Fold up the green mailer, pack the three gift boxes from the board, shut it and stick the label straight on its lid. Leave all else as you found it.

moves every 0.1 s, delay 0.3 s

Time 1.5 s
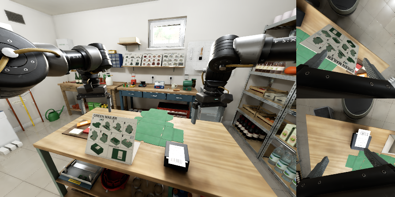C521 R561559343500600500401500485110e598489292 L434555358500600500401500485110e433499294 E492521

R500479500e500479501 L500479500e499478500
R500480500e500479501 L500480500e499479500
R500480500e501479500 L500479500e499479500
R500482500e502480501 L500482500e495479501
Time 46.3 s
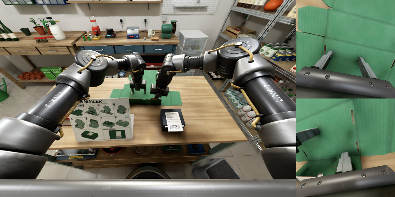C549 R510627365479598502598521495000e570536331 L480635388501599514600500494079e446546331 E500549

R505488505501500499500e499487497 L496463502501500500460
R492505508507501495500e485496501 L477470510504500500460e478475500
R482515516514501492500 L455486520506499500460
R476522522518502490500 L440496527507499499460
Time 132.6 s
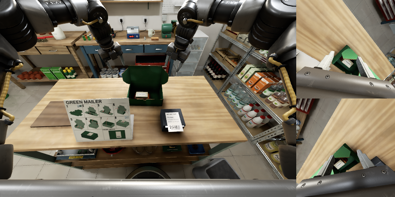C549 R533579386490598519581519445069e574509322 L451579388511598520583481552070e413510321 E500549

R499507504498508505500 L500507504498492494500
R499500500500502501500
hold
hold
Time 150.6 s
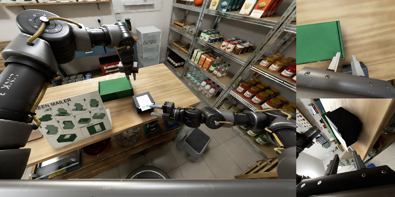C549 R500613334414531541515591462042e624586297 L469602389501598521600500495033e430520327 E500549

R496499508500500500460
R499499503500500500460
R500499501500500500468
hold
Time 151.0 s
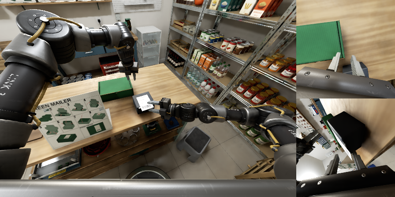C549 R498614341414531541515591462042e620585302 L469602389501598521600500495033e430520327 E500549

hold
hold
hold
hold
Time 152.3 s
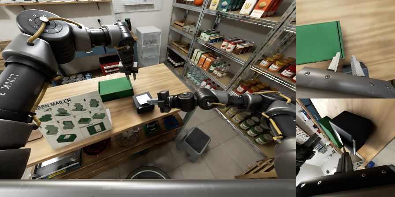C549 R496608344417542536520583448000e617573309 L469602389501598521600500495033e430520327 E500549

R498475504501500500500
R498474504504500501500e500482503
R499481503
R500490501
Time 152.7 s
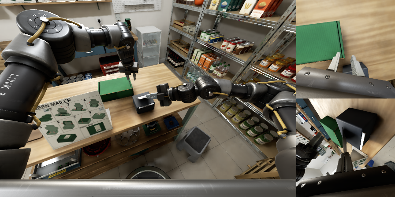C549 R495599347418547533522579442000e615563314 L469602389501598521600500495033e430520327 E500549

hold
hold
hold
hold
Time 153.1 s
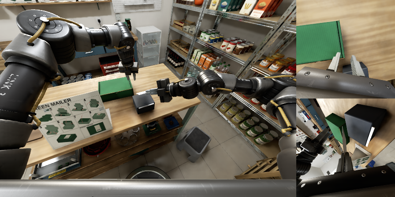C549 R495592348418545534522581445000e614558315 L469602389501598521600500495033e430521327 E500549

R485500512502500501500 L472500498500497500500
R469501524504501502500 L445501497500494500500
R456502533505502502500 L429502499500491500500
R451502537505502501500 L428503501500491499500
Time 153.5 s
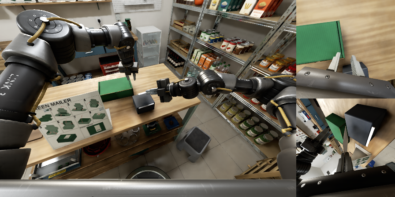C549 R495592348418545534522581445000e614558315 L468602389501598521600500495033e430521327 E500549

R450502540506502501500 L433502503500490500500
R450502542506503502500e445508518 L439501505499490500500
R449502542506503503500e442507515 L446502507499490500500
R448502542507503503500e441507511 L452502510500490500500
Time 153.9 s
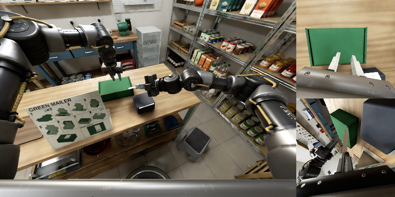C549 R477593362417541539519585450000e600562322 L440603388499598522600499507033e411520325 E500549

R447502542507503502500 L461503513500489501500
R452501539506503502500 L471502514500490501500
R470500526 L486501510500494500500
R489500510502501501500 L496500504
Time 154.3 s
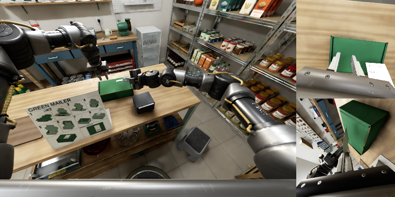C549 R455594380417534545514589458000e576565328 L418603392496598520598499522033e399522322 E500549

R499499502 L501499500500499501500
hold
hold
hold
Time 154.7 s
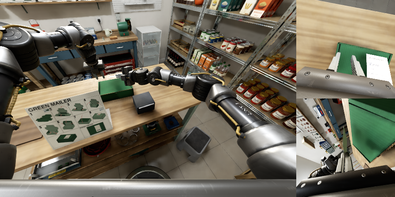C549 R445595388418531547512591461000e560567329 L413604395495598520596499529033e401524323 E500549

hold
L500499500
R500505499
R498516500
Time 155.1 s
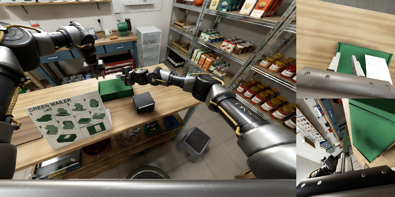C549 R445595389418531548512591461000e559567329 L412604395494598520595500530033e401524323 E500549

R497523500498500500500
R499522500496500500500
R500516498495500499500
R501514497494500498500
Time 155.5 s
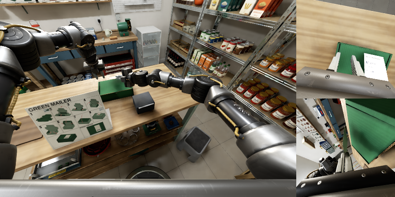C549 R444599389418531548512591461000e558569329 L412604395493598520595500530033e401524323 E500549

R501513495493500498500 L502500500
R502514494492500497500 L503501501
R502514494491500497500 L513504505
R502512496491500497500 L530508511
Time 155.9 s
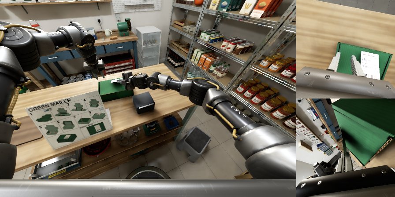C549 R444606388418536545513588454000e556572328 L412604395493598520595500530033e401524323 E500549

R502508497493500498500 L544511515
R502503499 L551511515
R502501500499500499500 L539512510501499500500
L515517501
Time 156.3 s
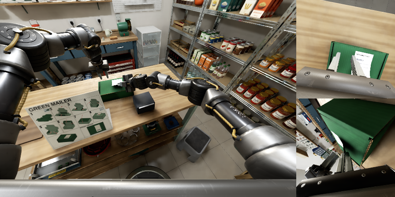C549 R445611386420544540517581444000e556572328 L421606399494598520595500530033e407526326 E500549

L497519497
R497500499 L493515497
L498510500
L501507500
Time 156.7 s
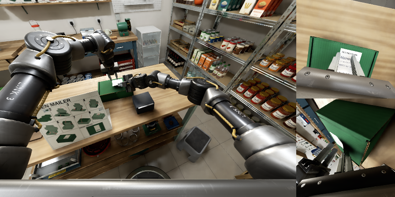C549 R445612386420546539517580442000e554571328 L433611401493598520595500530033e420532329 E500549

L502505500
L500504500
L499504500
hold
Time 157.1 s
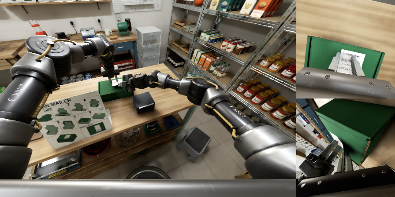C549 R445612386420546539517580443000e554571328 L432617401494598520595500531033e418535330 E500549

hold
R500499500500500500511
R500498500
R504496498
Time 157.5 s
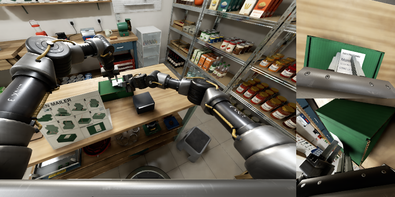C549 R445612386420546540517580443000e555571328 L432617401494598520595499530033e418535330 E500549

R509494496e513495502
R514492494e519494502
R515492494e521495501
R511494496e514497501
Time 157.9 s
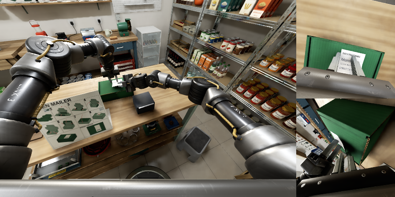C549 R446610385420546540517580443011e556571328 L432617401494598521595499530034e418535330 E500549

R506497498e507498501
Re503499500
hold
hold
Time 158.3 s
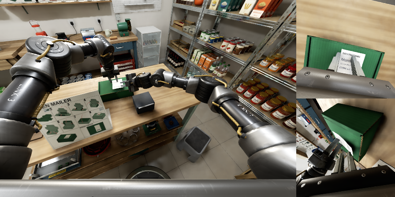C549 R451607383420546540517580443011e563569329 L432617401494598521595499530033e418535330 E500549

hold
hold
R500502501
hold
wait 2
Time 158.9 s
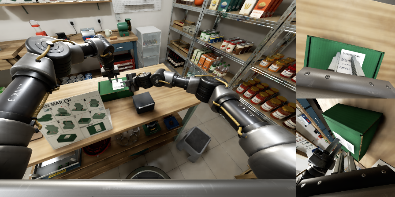C549 R451607383420546540517580443011e563569329 L432617401494598521595499530033e418535330 E500549

R509492505 L501498500
R520484508 L503492501
R528477510 L510491503
R531475509 L515495505
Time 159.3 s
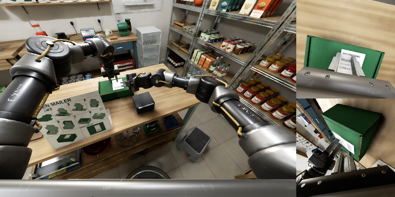C549 R452608383420546540518580443011e563569329 L432617401494598520595499530033e418535330 E500549

R532474510 L512502503
R530476510 L504507501
R527477510e521482499 L499509500
R524480508e518483499 L499507500
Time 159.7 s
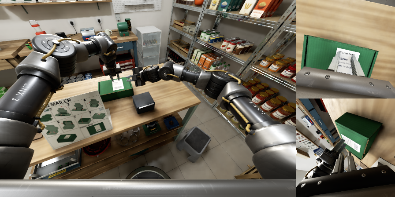C549 R463598387420546540517580443011e572564329 L436614402494598520595500530033e423534330 E500549

R520484506e515488498 L500498498
R515489505500500501527e510493499 L502493494
R507495504 L505492482
R502498501 L509496471e471483493
